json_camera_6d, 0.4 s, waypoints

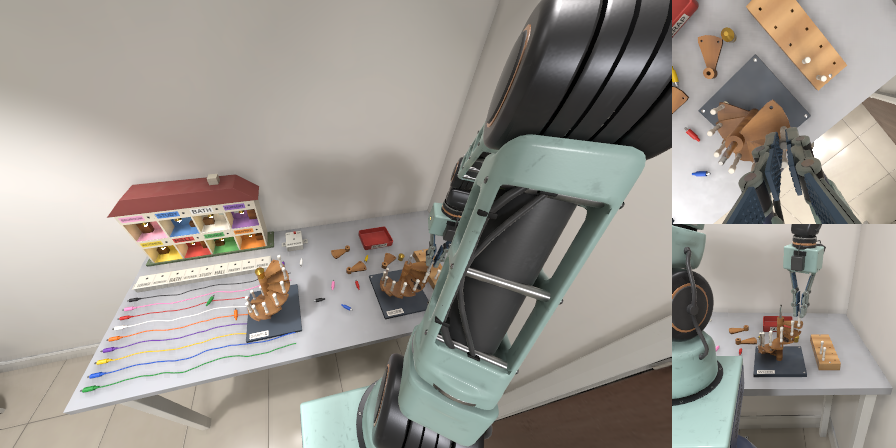R 287 106 661, 0 75 67, 97 17 -19, 8. Base. Camera 729, 0 -74 -67
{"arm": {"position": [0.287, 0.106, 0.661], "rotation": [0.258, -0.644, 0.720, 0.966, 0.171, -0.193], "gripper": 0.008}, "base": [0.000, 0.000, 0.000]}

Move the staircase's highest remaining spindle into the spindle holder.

{"arm": {"position": [0.289, 0.072, 0.636], "rotation": [0.258, -0.645, 0.720, 0.966, 0.171, -0.194], "gripper": 0.000}, "base": [0.000, 0.000, 0.000]}
